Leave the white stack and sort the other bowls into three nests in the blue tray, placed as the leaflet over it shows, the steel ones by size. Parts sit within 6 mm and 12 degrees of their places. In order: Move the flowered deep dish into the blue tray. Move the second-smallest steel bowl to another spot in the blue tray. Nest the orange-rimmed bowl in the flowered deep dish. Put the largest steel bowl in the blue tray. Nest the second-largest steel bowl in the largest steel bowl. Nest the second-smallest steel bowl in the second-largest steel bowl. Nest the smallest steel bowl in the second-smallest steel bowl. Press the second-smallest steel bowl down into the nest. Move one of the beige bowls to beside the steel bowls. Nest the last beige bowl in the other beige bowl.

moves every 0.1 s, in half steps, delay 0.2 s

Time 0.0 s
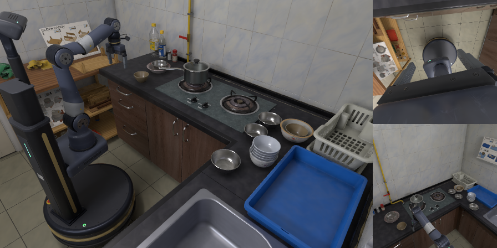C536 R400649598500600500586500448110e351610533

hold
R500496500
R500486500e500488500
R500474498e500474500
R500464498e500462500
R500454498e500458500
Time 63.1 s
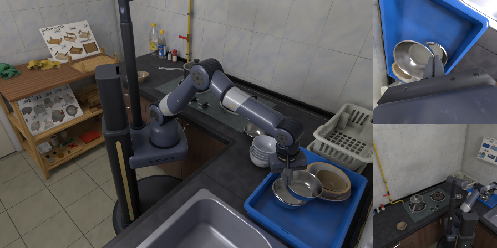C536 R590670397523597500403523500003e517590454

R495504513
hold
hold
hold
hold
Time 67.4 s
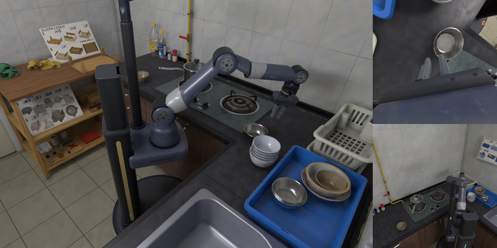C536 R613671500478598499402478497021e542598498

hold
hold
hold
R496500497
R497500495
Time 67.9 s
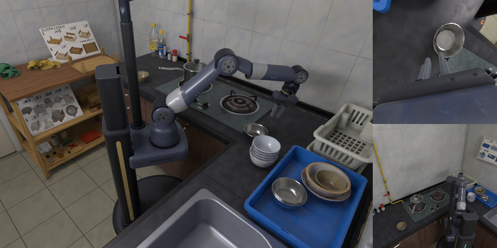C536 R613672502477597499403477497021e543599499

hold
hold
hold
R492526500
R486558499
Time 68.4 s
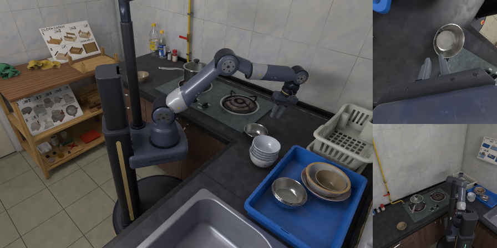C536 R613672501477597499403477497021e543599498

R482578498502500500500
R480580498
R482568498
R488546500
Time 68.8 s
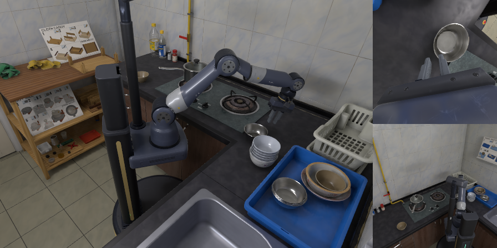C536 R610685501477597500403477497021e544600498

R492522498
hold
R498498500500500498500
R500498500500500498478
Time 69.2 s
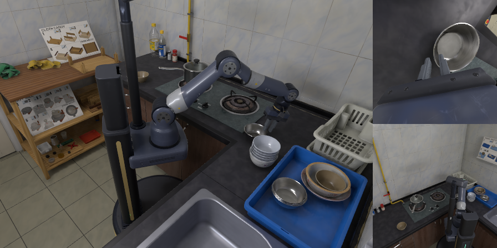C536 R608694501477597500403477497021e544601498

hold
hold
hold
hold
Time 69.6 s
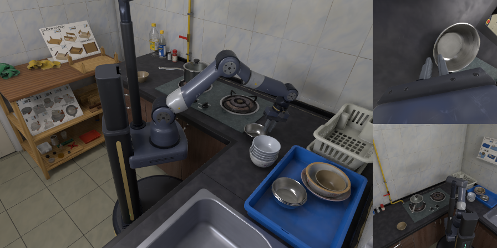C536 R608694501478598500403478497012e544601498

hold
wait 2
R498466498500498500500
R499434496500496500500
R500410488500490500500
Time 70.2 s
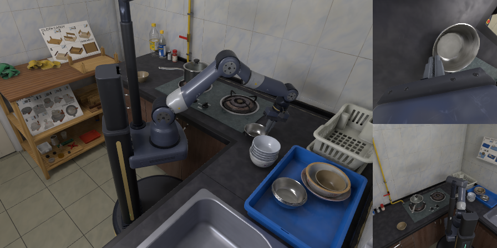C536 R608694501478598500403478497003e544601498

R502400480500484502500
R506400462500480500500
R507406446500480500500
R507418428500480502500
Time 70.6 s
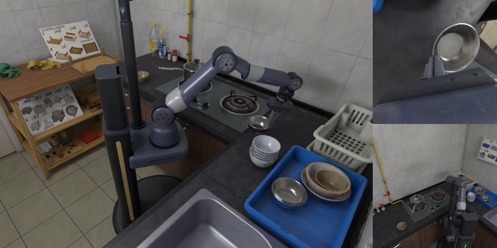C536 R609676499478598498403478490003e540596497

R509430416500478502500
R509444406500478500500
R511458400500478500500
R510468394498478500500
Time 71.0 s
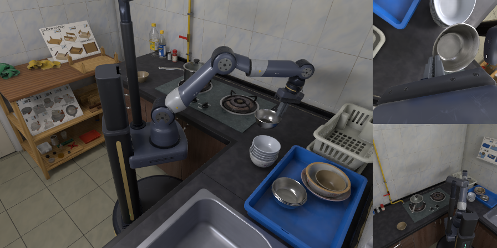C536 R611657482478597494407478472003e540596490

R508480393498478500500
R505490389498478500500
R503498388500480500500
R502508390498480500500
